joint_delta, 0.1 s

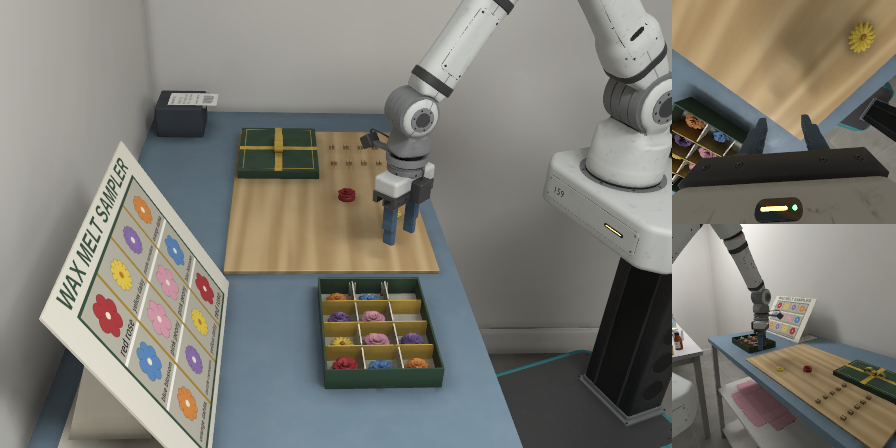R joints 0 34 112 1 35 64, 556 -1 69, 0 1 -100, -90 -43 0, 48. Torso joints 534. Base. Camera 1107 925 721, -36 -78 -51, -92 40 4

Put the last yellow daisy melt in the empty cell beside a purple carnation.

R560484532496486442500 B500500500
